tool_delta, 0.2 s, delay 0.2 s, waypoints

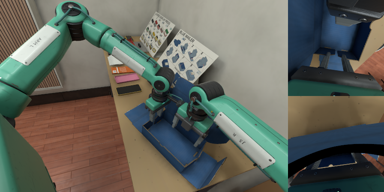R 201 462 298, 0 100 1, 67 1 -74, 96. L 96 497 405, 1 100 0, -74 1 -67, 39. Base. Camera 573, 6 68 73, 100 -8 0

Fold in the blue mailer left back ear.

R509587477500499499514 L499500521498500500505 B500500500
